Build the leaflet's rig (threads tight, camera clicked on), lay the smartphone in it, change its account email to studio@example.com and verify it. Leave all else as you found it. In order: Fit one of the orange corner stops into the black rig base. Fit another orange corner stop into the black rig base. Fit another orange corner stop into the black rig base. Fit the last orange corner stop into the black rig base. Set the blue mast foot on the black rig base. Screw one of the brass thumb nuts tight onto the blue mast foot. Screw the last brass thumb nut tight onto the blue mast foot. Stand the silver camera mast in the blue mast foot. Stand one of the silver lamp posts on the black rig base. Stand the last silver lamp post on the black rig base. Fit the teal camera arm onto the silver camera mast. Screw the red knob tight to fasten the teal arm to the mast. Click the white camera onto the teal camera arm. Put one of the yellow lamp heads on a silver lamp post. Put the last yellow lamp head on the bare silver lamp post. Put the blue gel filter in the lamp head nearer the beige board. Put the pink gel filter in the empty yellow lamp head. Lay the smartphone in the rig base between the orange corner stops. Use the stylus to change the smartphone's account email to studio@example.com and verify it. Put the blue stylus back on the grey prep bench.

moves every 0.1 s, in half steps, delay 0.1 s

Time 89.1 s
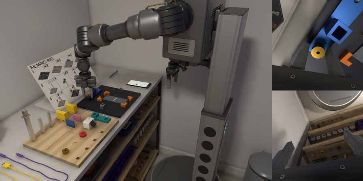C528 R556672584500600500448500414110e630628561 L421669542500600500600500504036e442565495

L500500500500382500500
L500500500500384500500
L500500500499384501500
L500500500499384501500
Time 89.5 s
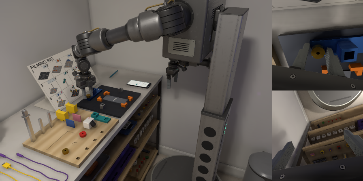C528 R556672584500600500448500414110e630628561 L421668542501600500562500579036e443571493

L501500501500382500500
L500500500500382500500
L500500500500384500500
L500500500500382500500
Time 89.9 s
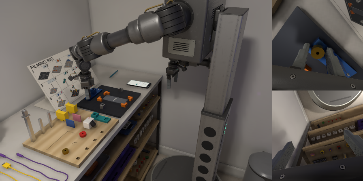C528 R556672584500600500448500414110e630628561 L421668542500600500480500598036e445576492

L500500500500384500500
L500500500500382500500
L501502501500384500500
L501500501500384500500
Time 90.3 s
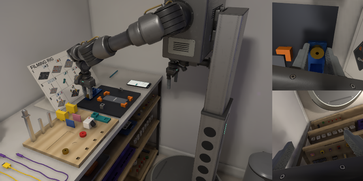C528 R556672584500600500448500414110e630628561 L421669542500600500413500549036e446580491

L500500500500382500500
L499500499500382500500
L501500499500382500500
L501500501500384500500
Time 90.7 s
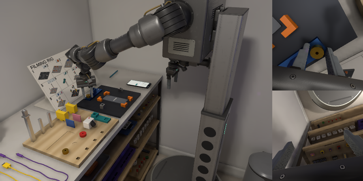C528 R556672584500600500448500414110e630628561 L421669542500600500407500464036e448584490

L500500500500386500500
L500500500500386500500
L501500499500392500500
L500500500500430500500
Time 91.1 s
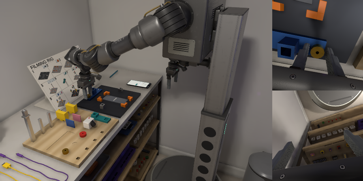C528 R556672584500600500448500414110e630628561 L421669542500600500465500406036e450588490

hold
L500500500500496500500
hold
L500500500500508500464
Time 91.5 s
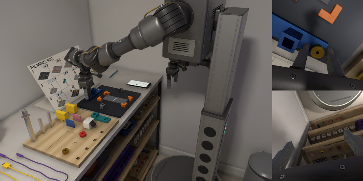C528 R556672584500600500448500414110e630628561 L421669542500600500486500401036e451589491

L500500500500548500500
L500500500500592500500e487482498
L501498499500614500500
L500498497500616500500
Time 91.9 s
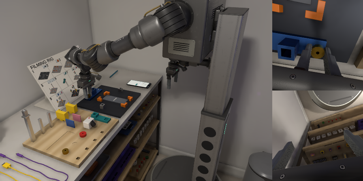C528 R556672584500600500448500414110e630628561 L421669542500600500444500417026e450587491

L500498497500618500500
L500498497500618500500
L499498499500618500500
L499498499499618501500
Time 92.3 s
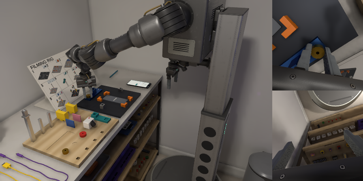C528 R556672584500600500448500415110e630628561 L421669542500600501401500489026e448584490

L499498499499616501500
L499498499499618501500
L499498499500618500500
L499498499500618500500
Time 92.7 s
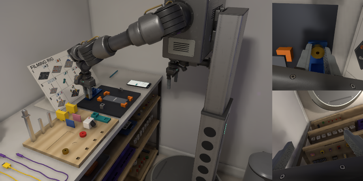C528 R556672584500600500448500414110e630628561 L421669542500600500427500568026e446580491

L499500499500618500500
L499500499500618500500
L499500499501618501500
L499500499501616501500
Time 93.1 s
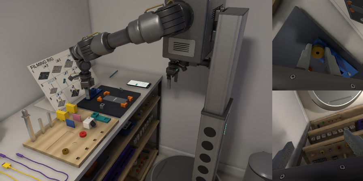C528 R556672584500600500448500414110e630628561 L422669542501600500505500600026e445576492

L499500499500616500500
L499500499500618500500
L499500499500618500500
L499500499500616500500e494468511
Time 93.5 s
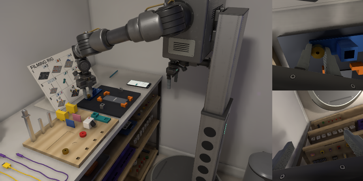C528 R556672584500600500448500414110e630628561 L421669542501600500579500561026e443571493

L499500499500616500500
L500500500500618500500
L500500500500618500500
L500500500501618501500
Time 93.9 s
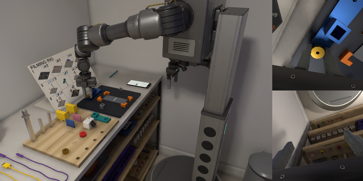C528 R556672584500600500448500414110e630628561 L421669542500600500598500479026e442565496

L500500500501616501500
L500500500500602500510
L500500500500522500500
L500500500500434500500
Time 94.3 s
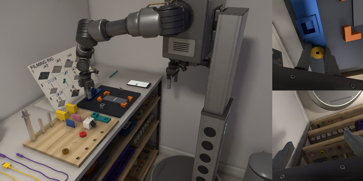C528 R556672584500600500448500414110e630628561 L421669542500600500558500419026e442560498

L500500500500390500500
L499500499499382501500
L499500499499384501500
L500500500500384500500
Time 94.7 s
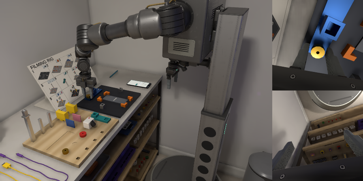C528 R556672584500600500448500414110e630628561 L421669542500600500598500483036e442564496

L501500501500382500500
L500500500500384500500
L500500500500382500500
L500500500500384500500
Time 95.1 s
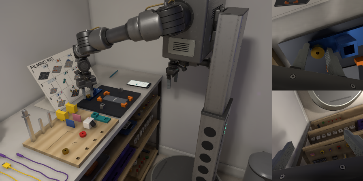C528 R556672584500600500448500414110e630628561 L421669542500600500577500564036e443570494

L500500500500384500500
L500500500500382500500
L500500500500384500500
L500500500500384500500
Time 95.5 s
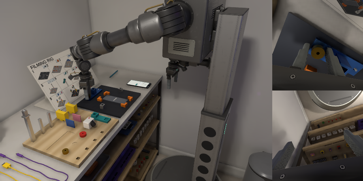C528 R556672584500600500448500414110e630628561 L421669542500600500501500600036e444575492

L500500500500384500500
L500500500500382500500
L500500500500382500500
L500500500500382500500
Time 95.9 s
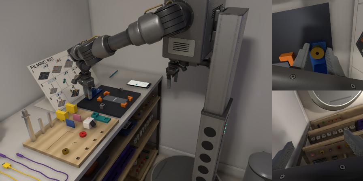C528 R556672584500600500448500414110e630628561 L421669542500600501425500566036e446579491

L501500501500384500500
L501500501500384500500
L500500500500384500500
L501500499499382499500
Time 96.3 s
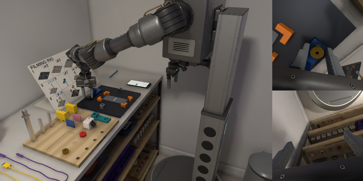C528 R556672584500600500448500414110e630628561 L421669542500600500401500486036e447583490

L500500500500382500500
L500500500500382500500
L500500500500382500500
L500500500500390500500
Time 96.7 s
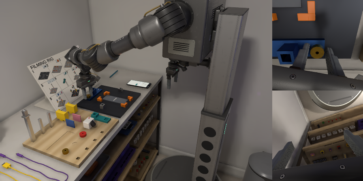C528 R556672584500600500448500414110e630628561 L421669542500600500447500416036e450587490

L500500500500432500500
L500500500500474500500
hold
hold
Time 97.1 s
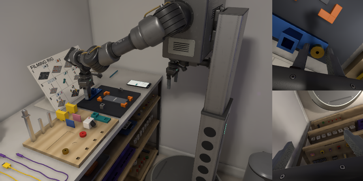C528 R556672584500600500448500414110e630628561 L421669542500600500486500401036e451589491

L500500500500546500464
L500498500500592500500
L500498500500612500500
L500500500500612500500
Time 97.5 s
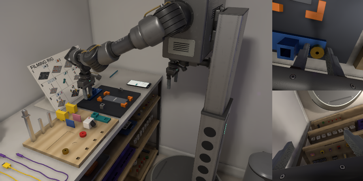C528 R556672584500600500448500414110e630628561 L421669542500600500446500416028e450588491

L500500497500610500500e489480497
L500500497500612500500
L500500497500612500500
L500500497500610500500
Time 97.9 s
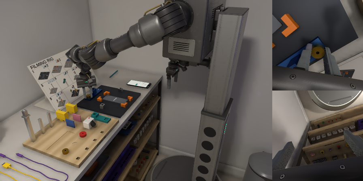C528 R556672584500600500448500415110e630628561 L421669542500600501402500483026e448584491

L499500499500610500500
L500500500500610500500
L500500500499610501500
L500500500499612501500
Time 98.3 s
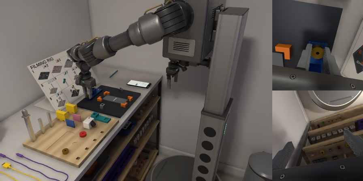C528 R556672584500600500448500414110e630628560 L421669542501600500419500559025e446580491

L500500500500612500500
L500500500500612500500
L500500500500612500500
L500500500500610500500
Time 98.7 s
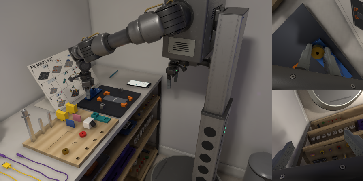C528 R556672584500600500448500414110e630628561 L421669542501600500489500599025e445577492

L501500499500610500500
L501500499500608500500
L500500497500586500500
L500500497500562500500
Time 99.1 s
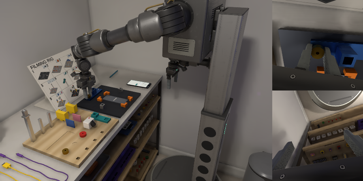C528 R556672584500600500448500414110e630628561 L421669542500600499562500578025e444573493

L500500497500550500500
L500500497500546500500
L500500497500546500500
L500500497500548500500
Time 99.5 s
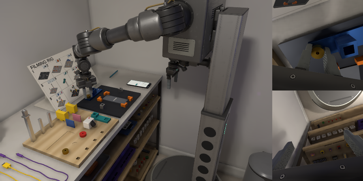C528 R556672584500600500448500414110e630628561 L421669542500600500587500550025e443570494

L500500497500548500500
L499500499500546500500
L499500499500536500500
L499500499500526500500
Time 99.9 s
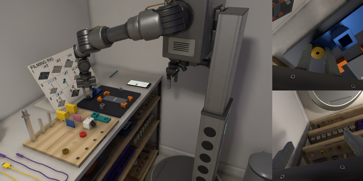C528 R556672584500600500448500414110e630628561 L421669542500600500598500520025e443568494

L500500500500496500500
hold
hold
hold
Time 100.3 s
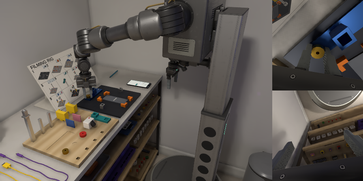C528 R556672584500600500448500414110e630628561 L421669542500600500598500518025e443568495

hold
L500500500500502500500
L500500500500508500500
L500500500500514500500
L500500500500516500500
L500500500500514500500
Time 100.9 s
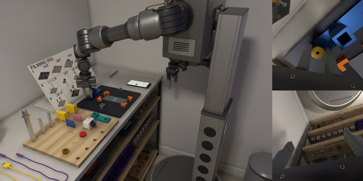C528 R556672584500600500448500414110e630628561 L421669542500600500599500515025e443568495

hold
hold
L500500500500506500515
hold
